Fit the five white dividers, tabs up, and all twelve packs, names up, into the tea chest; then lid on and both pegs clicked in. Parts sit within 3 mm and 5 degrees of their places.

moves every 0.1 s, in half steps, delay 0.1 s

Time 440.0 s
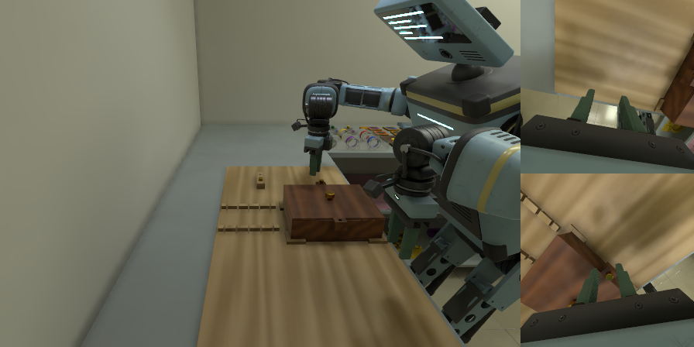C522 R544598489501600498548501588030e566543563 L570594381500600500496500600045e614545319

R397524567
R393526569500498502500
R393528569
R397526565e491508486
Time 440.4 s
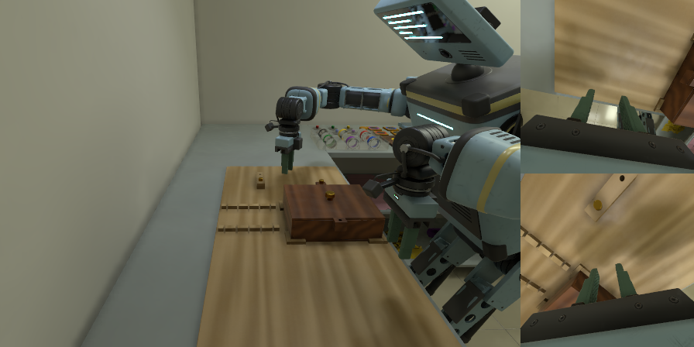C522 R522603504501600498548501588030e568546566 L570594381500600500496500600045e615545319

R403526560e487506477
R426522547e487508477
R453520530
R475514515
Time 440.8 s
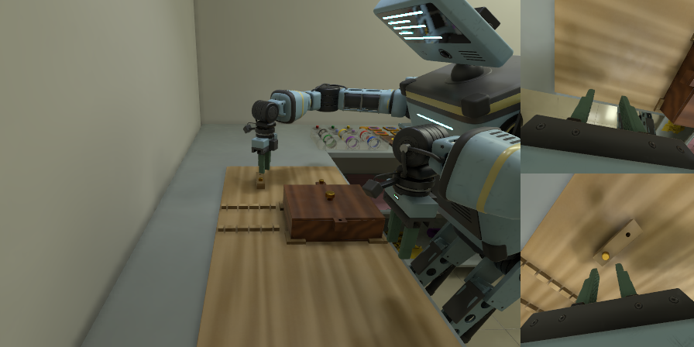C522 R505607514501600498548502588030e566548562 L570594381500600500496500600045e614545319

R490508504
hold
hold
hold
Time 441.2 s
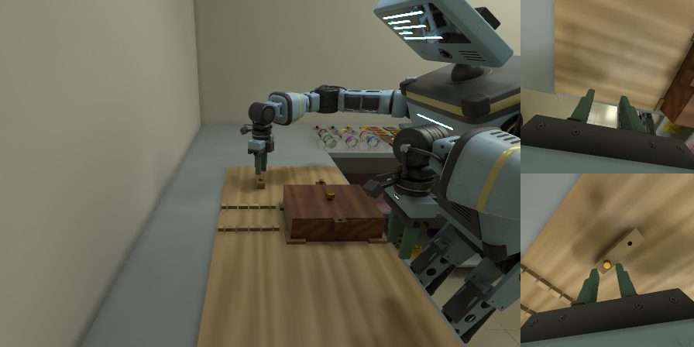C522 R502610516501600498548502588030e565549561 L570594381500600500496500600045e614545319

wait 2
R500502500
R500506500
R500516500
R498524500
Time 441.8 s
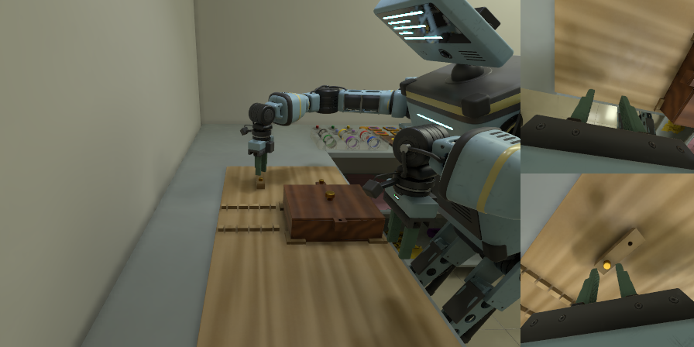C522 R502610516500600498548502588030e565550561 L570594381500600500496500600045e614545319

R500530500
R500528500
R500520500
R500510500
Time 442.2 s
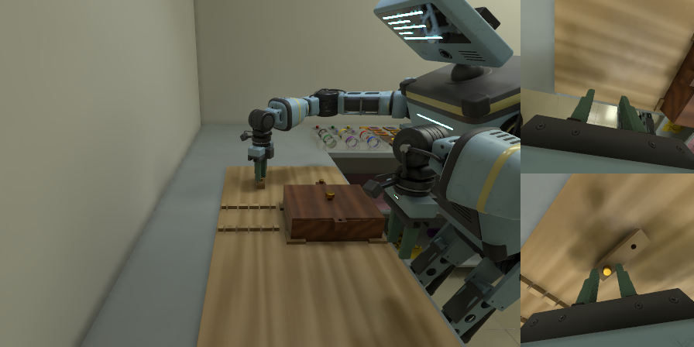C522 R501616516501600498548502588030e565552560 L570594381500600500496500600045e614545319

R500504500
hold
R500500500500498500469
hold
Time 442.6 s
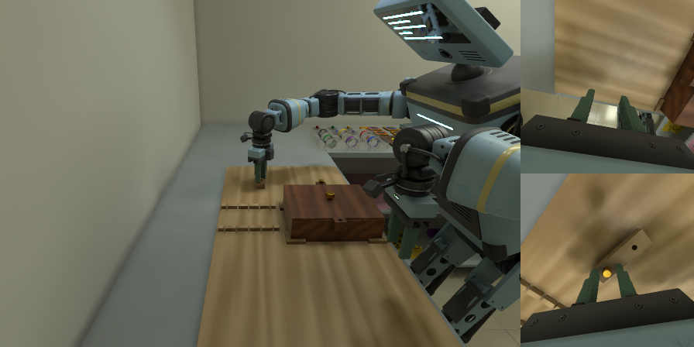C522 R501617516501600498548502588030e565553560 L570594381500600500496500600045e614545319

hold
hold
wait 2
R500486500
R500470498
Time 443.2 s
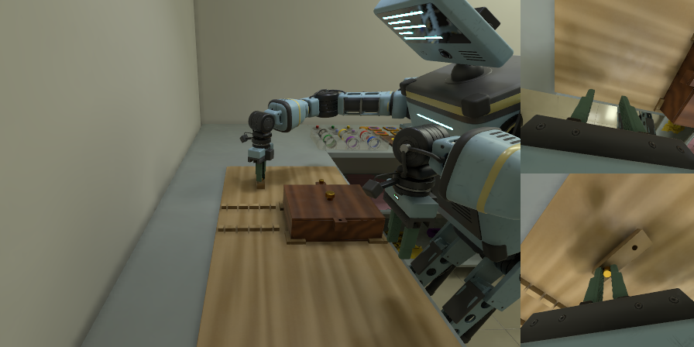C522 R501617516501600498547502588014e565553560 L570594381500600500496500600045e614545319

R504444492
R511428482e498460502
R524416455 L500500500
R541420430
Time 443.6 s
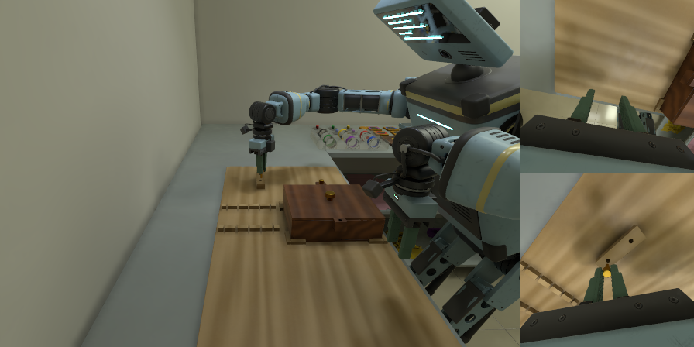C522 R502607514500600498547502588014e565548561 L570594381500600500496500600045e614545319

R554436406
R563460393
R565484385e482488455
R565496385e480490447
